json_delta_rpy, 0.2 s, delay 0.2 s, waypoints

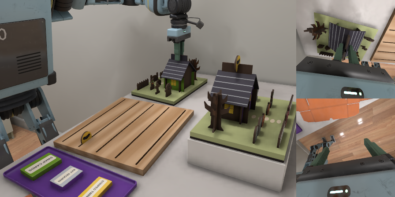R 310 -507 1057, 0 0 -100, 0 -100 0, 110. L 387 545 952, 0 0 -100, 10 -100 0, 18. Base. Camera 1026 -334 1235, -63 67 -40, 74 67 -5

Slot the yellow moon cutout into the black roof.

{"right": {"position": {"x": 0.0, "y": 0.0, "z": 0.5}}, "left": {"position": {"x": 0.1, "y": -1.4, "z": 18.0}, "rotation": {"roll": 0.0, "pitch": -0.6, "yaw": 0.1}}, "base": {"forward": -0.4, "left": -0.7, "turn_left": 0.0}}
